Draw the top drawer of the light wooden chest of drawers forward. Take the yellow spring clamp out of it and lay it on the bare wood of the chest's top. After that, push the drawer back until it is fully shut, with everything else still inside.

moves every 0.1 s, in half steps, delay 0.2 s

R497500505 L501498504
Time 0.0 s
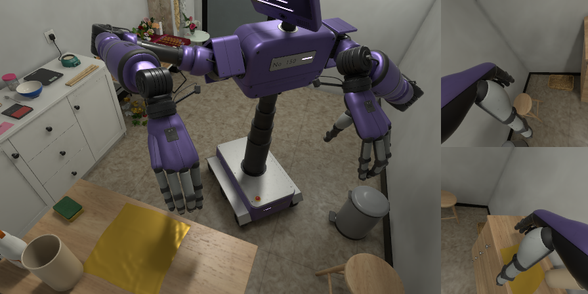C546 R478684386501600501540500408168t526481716i537682718m507683719r478684713l451681680e389624516 L625680417500600500459500591168t526518716i537318718m507317719r478316713l451319680e706661498

hold
L498494502
Re505512460 L498492502e500502502
L497488503e498498500
Re503506460 L497484503e500496502
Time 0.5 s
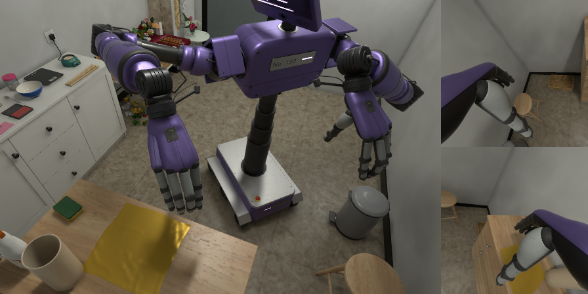C546 R478684386501600501540500408168t526481716i537682718m507683719r478684713l451681680e389624516 L625680417500600500459500591168t526518716i537318718m507317719r478316713l451319680e706661498

R499500504e503506460 L499482504e503494503
Re503504460 L501480504e503492503
Re503502460 L498480502e503490503
Re502500461 L498476502e501486504
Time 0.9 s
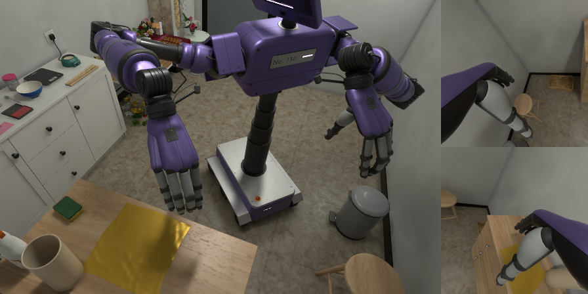C546 R478684386500600501540500408168t526481716i537682718m507683719r478684713l451681680e389621516 L625676417500600500459500591168t526518716i537318718m507317719r478316713l451319680e705658498

R499500504e502498461 L499472504e501484504
Re502498461 L499468504e501480504
Re502498461 L498468502e501478504
Re502496461 L498466502e501476504
